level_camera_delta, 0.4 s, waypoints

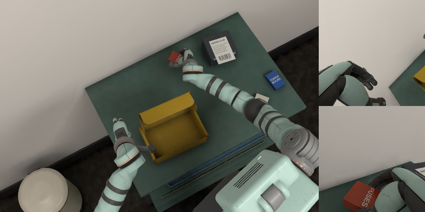R -3 1638 851, -51 82 26, 45 0 89, 42, tips 13 12 104, 18 66 105, 4 67 105. L -194 1371 450, -8 95 30, 41 31 -86, 27, tips 13 -20 104, 17 -59 105, 4 -59 105. Base. Camera 2469, -5 93 36, 100 5 0

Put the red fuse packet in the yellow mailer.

R500477500500500500485t501517497i500489498m500493499 L500500500500500500499t500500500i500499500m500500500 B500500500
